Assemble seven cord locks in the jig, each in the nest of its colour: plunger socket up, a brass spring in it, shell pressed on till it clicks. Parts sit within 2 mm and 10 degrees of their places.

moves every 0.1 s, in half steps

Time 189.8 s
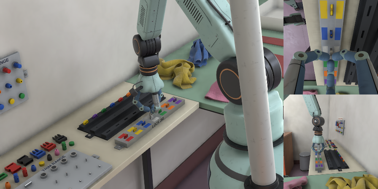C526 R495695609500600500460500592007t500489632i510506632m490506632e515556571

R500504500t500504500i496498500m504498500
R500504500t500504500i496498500m504498500
R500504500t500505500i496498500m504498500
R500506500t500502500i498499500m502499500
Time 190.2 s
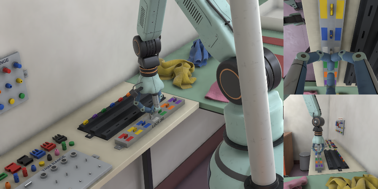C526 R495695609500600500460500592000t500493633i507505633m493505633e515557571

R500506500t500505497i493496495m506496495
R500510500t500512491i484490486m516490486
R500510500t500518484i477486475m523486476
R500512500t500518484i476486474m524486475
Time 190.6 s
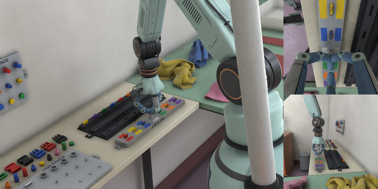C526 R495697610500600500460500592000t500495631i506504632m495504632e514558572

R500514500i477486475
R500514500i477486476
R500518500
R500518500
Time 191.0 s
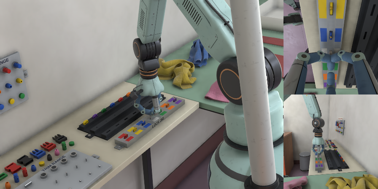C526 R495698610500600500460500592000t500495631i506504631m495504631e514559572

R502516499
Rt500517486
hold
hold
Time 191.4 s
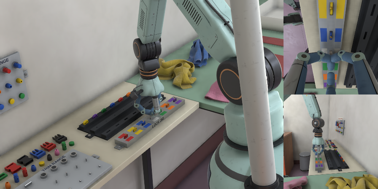C526 R495698610500600500460500592000t500495631i506504631m495504631e514559572

R500510500
R500504500
R500498500
R502494499
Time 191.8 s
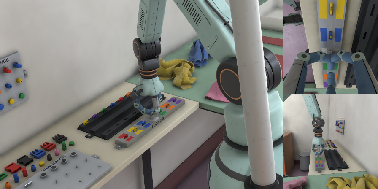C526 R495697610500600500460500592000t500495631i505504632m495504632e514558572

R502494499
R500496500
hold
hold
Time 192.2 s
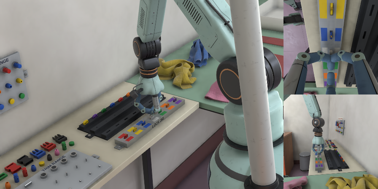C526 R495697609500600500460500592000t500495631i505504632m495504632e514558572

hold
hold
Rt500516487i479487479m520488479
Rt500513488i482490481m518490481
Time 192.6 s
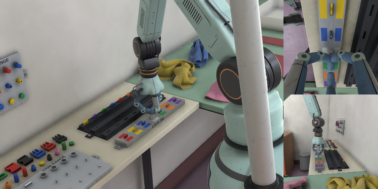C526 R495697609500600500460500592000t500495631i505504632m495504632e514558572

R500498500t500503494i492496490m508496490
R500494500t500491500i505504499m495504499
R499492503502500499500t500485502i511508501m489507501
R495492512503500497500t500487503m489507503
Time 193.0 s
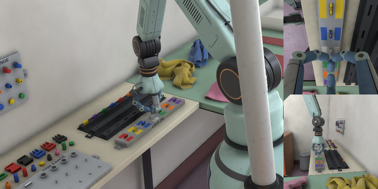C526 R495695610500600501460500592013t500485632i511508631m489508631e514557571

R489494524505498496500
R482498543507498496500t500498500i503501501m497502501
R475500562507500496500m499500500
R469500577506500494500t500501500
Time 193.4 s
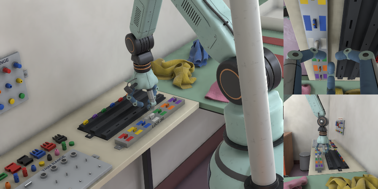C526 R491695621504600505459497591023t500480632i516511632m484510632e513560573

R466500586506498494500i500499500m500499500
R464500591507498496500
R464500591508498498500t500501500i499499500m501499500
R465502589507498496500
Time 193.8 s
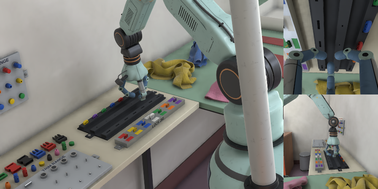C526 R483695641507599509458494590021t500481632i516510632m484510632e510570580

R464504587509498495500
R468508577509500495500
R475512562507500496500
R482516543508498498500
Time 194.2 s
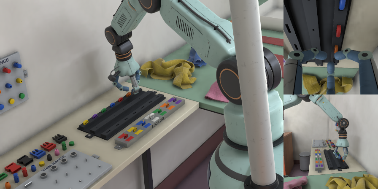C526 R476697657511598514457492590020t500482632i515509632m485509632e507584587

R489520524508498498500
R495520510
R499518503
R500514500
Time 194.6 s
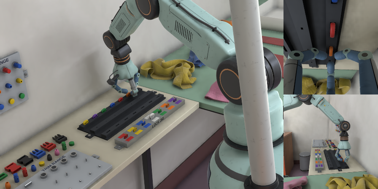C526 R475701659512598517456490589020t500482632i515509632m485509632e505589588

R500510500
hold
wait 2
Rt500504500i496497500m504497500
hold
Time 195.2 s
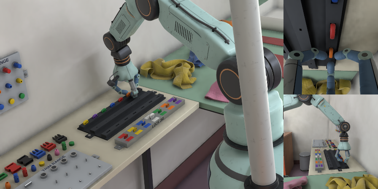C526 R475702659512598517456490589019t500482632i515509632m485509632e505590588

Rt500504500i496497500
Rt500504500i496497500m504498500
Rt500504500i496498500m504498500
Rt500504500i496498500m504498500
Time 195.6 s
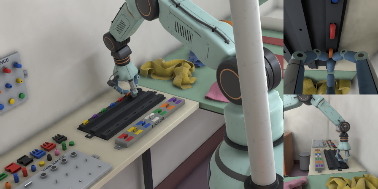C526 R475702659512598517456490589008t500487633i510506633m490506633e505590588

Rt500499500i500500499m504498500
Rm504497500
Rm504497500
Rt500502499i498498499m500500499
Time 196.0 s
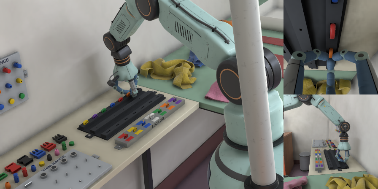C526 R475702659512598517456490589006t500486633i510506632m494503633e505590588

hold
hold
R502492499
R502480499
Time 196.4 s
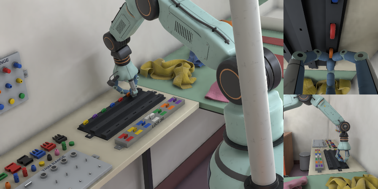C526 R475701659512598517456490589005t500488632i510506633m493504632e505589588

R501472497
R506470494
R519474486
R535482472
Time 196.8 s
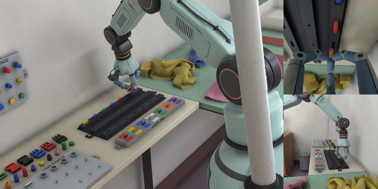C526 R477695657512598517456490589005t500488633i510506633m493504632e507583586

R554492458
R569498447
R578500440
R583500436
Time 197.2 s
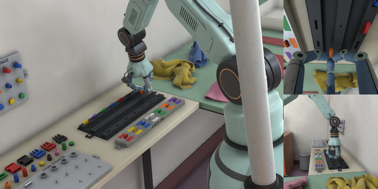C526 R492694646511598517456489589005t500488633i510506633m493504632e512570582

R579502438
R574504441
R560504452
R544504467
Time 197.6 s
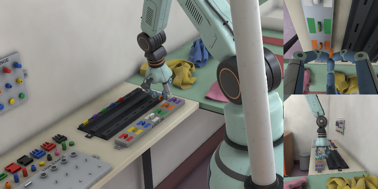C526 R508695634511598517456489589005t500488633i510506633m493504632e518561578

R524504482
R510504493
hold
R500502500
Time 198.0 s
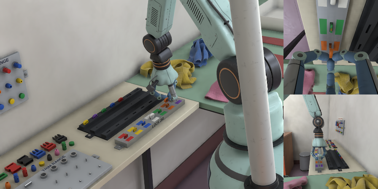C526 R511695631512598517456490589005t500488633i510506633m493504632e519560578

hold
R500500500
hold
R503500501500498500500
R504502501500494500500
R504504501
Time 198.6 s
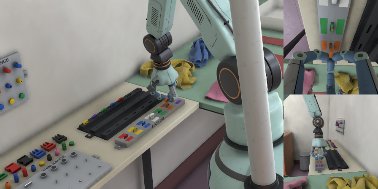C526 R512695632511598517455490588005t500488633i510506633m493504632e519560578

R502506499
R500508500
R498508501
R498506501
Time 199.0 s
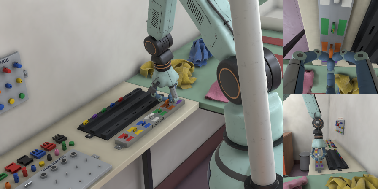C526 R512697632511598517454490588005t500488633i510506633m493504632e519561579

R500504500
hold
hold
hold
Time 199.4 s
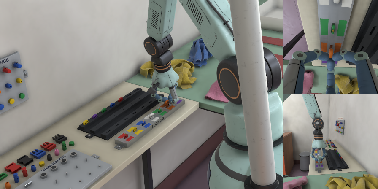C526 R512698632511598517454490588005t500488633i510506633m493504632e519561579

hold
hold
hold
hold
Rt500501500i499499499
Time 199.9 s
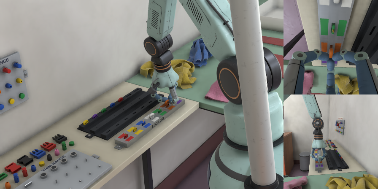C526 R512698632511598517454490588005t500488633i510506633m493504632e519561579

Rt500501500i499500500
Rt500498500i502501500m498501500
Rt500495500i504502500m496502500
hold
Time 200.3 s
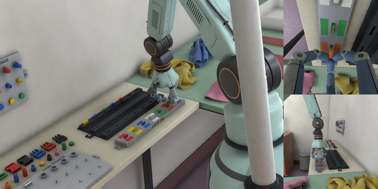C526 R512698632511598517454490588009t500486633i511507633m492505632e519561579

Rt500498500m495503500
Rm496502501
Rm497502501
hold
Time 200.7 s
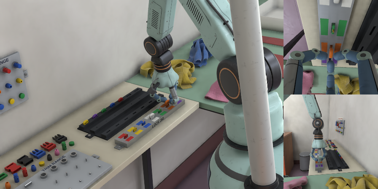C526 R512698632511598517454490588015t500484633i513509633m487507632e519561579

hold
R500498500
R500492500
R502488499498502501500
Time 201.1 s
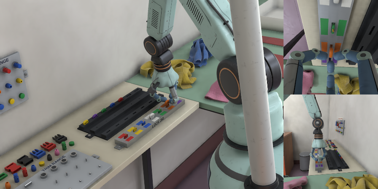C526 R512697632511598517454490588016t500484633i513509633m487508632e519561579

R501488497491504505500
R496490495486504509500
R493492490481506514500
R492494488481506514500
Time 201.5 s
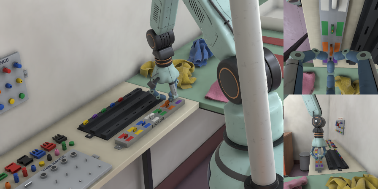C526 R511694630505600508458495591016t500484633i513509633m487508632e522560579

R493498492485504511500
R494500494490502507500
hold
hold
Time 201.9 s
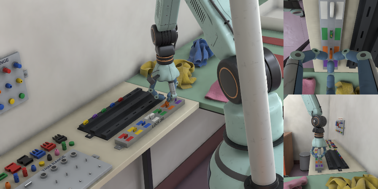C526 R509694628500600500460500592016t500484633i513509633m487508632e523560580

hold
Rt500505500i496497500m504498500
R500502500
R500504500t500505500i495497500m504497500
R500504500t500505500i495497500m504497500
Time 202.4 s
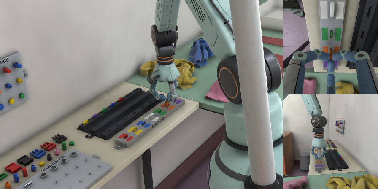C526 R510695628500600500460500592007t500488633i510506633m490506633e523560581

R500504500t500505500i495497500m504497500
R500504500t500505500i495497499m505498500
R500504500t500503500i498499499m503499500
R500506500t500503498i496497497m504498497
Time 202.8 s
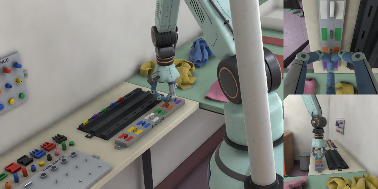C526 R510695628500600500460500592000t500492634i507504634m493504633e523561581

R500508500t500506496i491495494m508495494
R500510500t500513490i483489484m517490485
R500512500t500519484i476485475m523487476
R500512500t500519484i476485474m523487475
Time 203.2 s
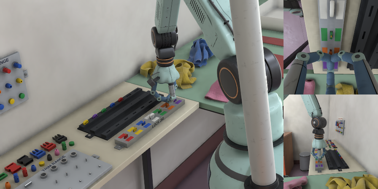C526 R510696628500600500460500592000t500494632i505504632m494503632e523562582

R500514500
R500516500
R502520499
R502520499
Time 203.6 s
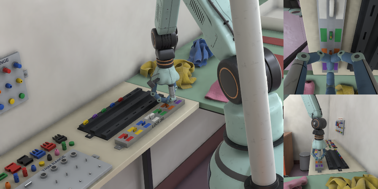C526 R509698629500600500460500592000t500494631i505503632m494503631e522563582

R502518499i477486476
R502516499
R502512499m523488477
R500506500
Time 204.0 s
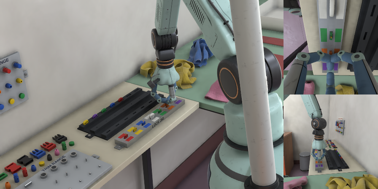C526 R509698629500600500460500592000t500494631i505503632m494503631e523563582

R500498500
R502494499
R502494499i477486475m523488476
hold
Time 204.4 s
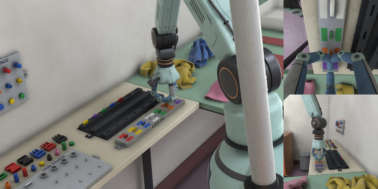C526 R510697629500600500460500592000t500494632i505503632m494503632e523562582

hold
hold
hold
hold
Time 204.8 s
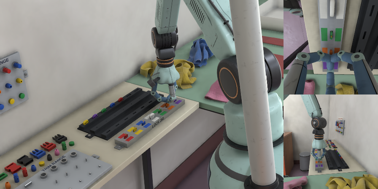C526 R510697629500600500460500592000t500494632i505503632m494503632e523562582

R500498500t500517485i478486476m523488477
R500496500t500511489i484491482m517492483
R498492501502500499500t500498496i498499494m503500494
R492492502503500497500t500487501i510506500m491507500
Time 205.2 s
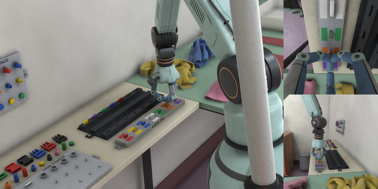C526 R510696629500600500460500592000t500493631i505503631m494502631e523561581

R478494509505500496500t500486502i512508502m489509502
R460496519507498496500
R438498530506498494500t500496501i506503502m495504502
R422500539506500494500m498501501
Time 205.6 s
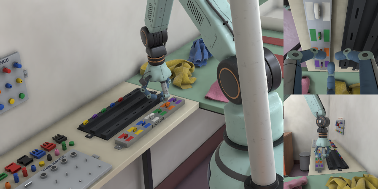C526 R501695633504600505459497591023t500480633i516510633m484511632e518563580

R413500544509500495500t500501500
R409500545509498495500i500499500m500499500
R409502545509498495500
R413506544509498495500t500501500
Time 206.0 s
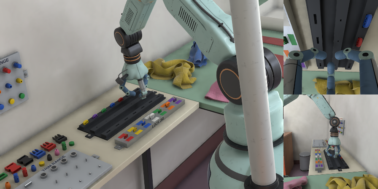C526 R482695643508599511458494591023t500481633i517510633m484510633e509573582

R427510535507498496500i499499500m501499500
R443516526508498498500
R466520517508498498500
R482522510506498498500
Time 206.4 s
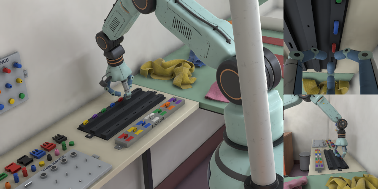C526 R469698649511598516456491590021t500482633i516509633m484509633e502584583

R495518504504500499500
R500516500
R500510500
R500506500
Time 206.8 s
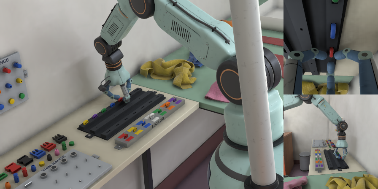C526 R468701649512598517457490589020t500482633i516509633m484509633e501586583

hold
hold
Rt500505500i496498500m504497500
hold
Ri496498500m504497500
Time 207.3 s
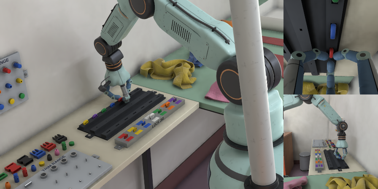C526 R468702649512598517456490589013t500486633i513507633m487507633e501586583

Rt500504500i496498500m504497500
Rt500504500i496498500m504498500
Rt500504500i496498500m505498500
Rt500499500i501500500m505498500
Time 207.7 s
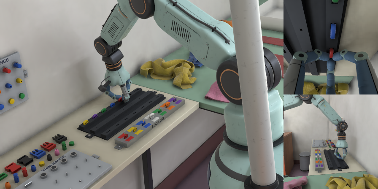C526 R468702649512598517456490589006t500489633i510507634m492505633e501586583

Rm505497500
Rt500502499i498498498m501499499
Rt500503499
hold
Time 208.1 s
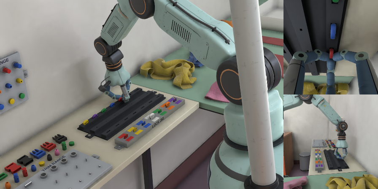C526 R468702649512598517456490589004t500489633i510507633m494503632e501586583

hold
R500492500
R500480500
R499472498
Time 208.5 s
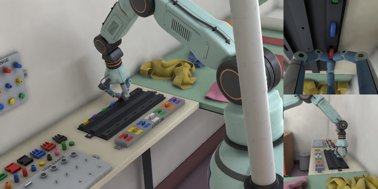C526 R468699649512598517456489589005t500489633i510507633m494504632e501585583

R501468491
R503474476
R504484459
R505492436
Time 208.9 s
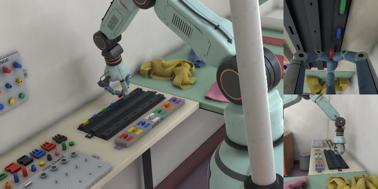C526 R469694642512598517456489589005t500489633i510507633m494504632e502578579

R507498416
R510500405
R510500398
R510500398
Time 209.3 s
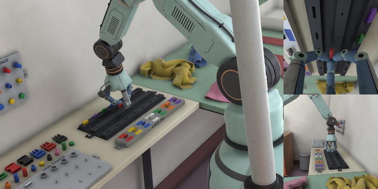C526 R471694621512598518456489589005t500489633i510507633m494504632e501567570

R510500398
R510500398
R510500398
R509502403
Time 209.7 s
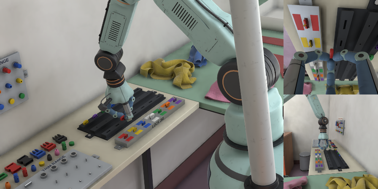C526 R474694599512598518456489589005t500489633i510507633m494504632e500559559

R510504411
R509506428
R507506448
R503504470
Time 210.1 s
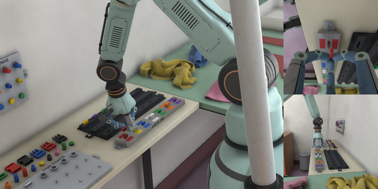C526 R475695584512598518456489589005t500489633i510507633m494504632e499556552

R500504487
hold
hold
hold
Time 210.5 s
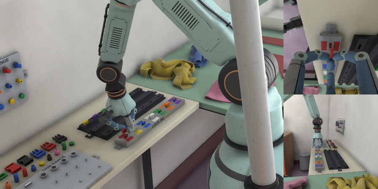C526 R475695584512598517456490589005t500489633i510507633m494504632e499556551

R504500499500498500500
R506502498500496500500
R502504499500496500500
R501506502
